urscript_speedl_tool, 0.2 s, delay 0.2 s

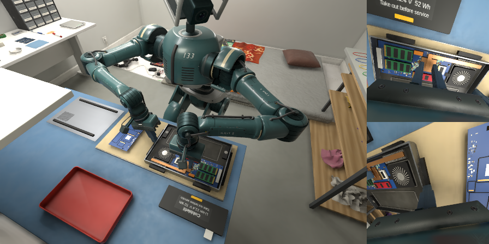R -120 601 465, 30 94 -13, -87 33 37, 0. L 15 586 340, 0 100 -1, -92 1 39, 21. Base. Camera 637, 0 73 69, 100 0 0

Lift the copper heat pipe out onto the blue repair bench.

speedl(in_tool([0.000, 0.000, 0.000, 0.00, 0.00, 0.00]), a=5) # right
rq_move(254) # right
speedl(in_tool([0.003, 0.002, 0.019, -0.03, -0.03, 0.00]), a=5) # left
rq_move(207) # left
set_base([0.000, 0.000, 0.00])
